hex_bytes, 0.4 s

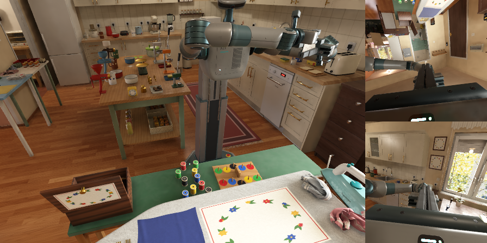R 602 160 977, 81 1 58, 58 0 -81, 2. L 540 246 932, -81 3 -59, 59 0 -81, 2. Base. Camera 1633, -2 54 84, 100 3 0

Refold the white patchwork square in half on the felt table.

8107FD7FE800800800FFF800800800800800800F9E800800800
